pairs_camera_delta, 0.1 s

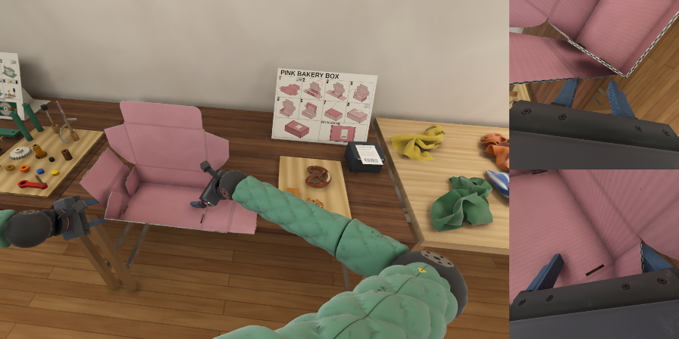R -179 72 963, -58 13 80, 45 -78 45, 109. L -478 128 856, 27 -6 96, 29 96 -2, 49. Base. Camera 1528, 3 -73 -68

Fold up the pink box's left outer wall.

R: position x=-1 y=+9 z=+7 rotation rx=+1.2 ry=+1.0 rz=-1.4 grip=+1 | L: position x=+3 y=-2 z=-6 rotation rx=-9.3 ry=+2.4 rz=+2.1 grip=+2 | base forward=+0 left=+0 turn_left=+0.0
